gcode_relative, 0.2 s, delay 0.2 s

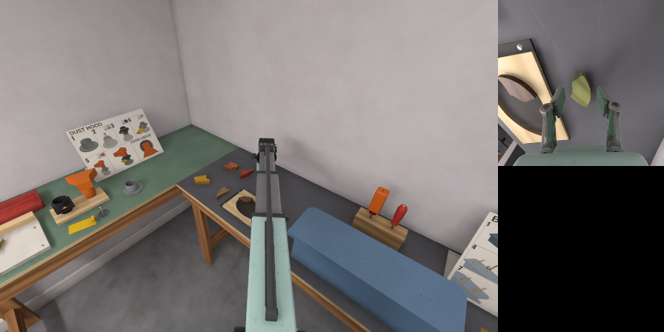R 520 -620 56, 0 1 -100, -15 -99 -1, 55. Base. Camera 11 104 822, 52 -61 -60, -76 -65 0

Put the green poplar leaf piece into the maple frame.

G91 G1 X0.0 Y0.0 Z-3.0
